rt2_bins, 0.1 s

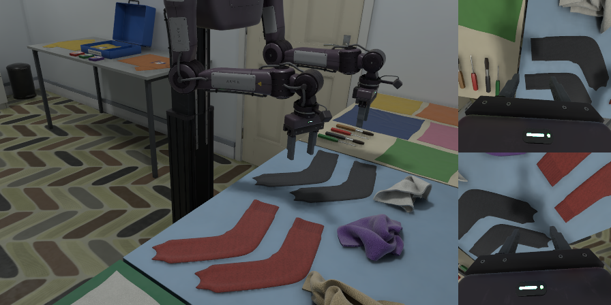R 434 -117 941, 0 0 -100, -39 -92 0, 63. L 492 228 954, 0 0 -100, 12 -99 0, 63. Base. Camera 855 -1029 1425, -54 72 -45, 79 61 2

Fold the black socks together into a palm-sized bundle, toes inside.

0 130 132 131 128 129 117 136 135 126 129 128 128 133 136 128 128 128
